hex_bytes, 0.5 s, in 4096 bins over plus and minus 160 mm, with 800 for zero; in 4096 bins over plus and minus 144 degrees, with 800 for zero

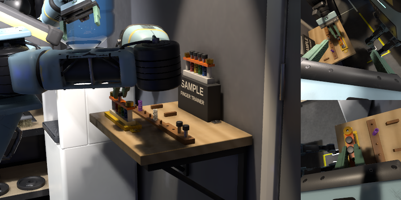R -98 355 1438, -25 80 55, 92 0 40, 16. L -228 183 1614, 14 61 -78, -91 38 14, 110. Camera 443, -1 25 97, 100 2 0

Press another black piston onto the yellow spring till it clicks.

7BB801860800800800FF2800800800800800800000
